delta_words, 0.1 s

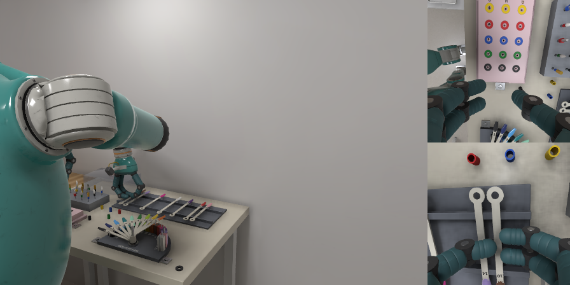R -277 458 1079, 14 99 -8, -90 16 42, 2, tips 0 -11 129, 12 9 130, -12 9 130. L -439 331 915, -1 100 1, 42 0 91, 29, tips 0 24 146, 12 -22 147, -12 -22 147. Base. Camera 474, 0 23 97, 100 -1 0

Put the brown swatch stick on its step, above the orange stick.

R right 1 up 23 near 2 cw 1 tipleft 1 close 2t500503498i500497499m500497499 L right 0t500501499i500500500m500500500
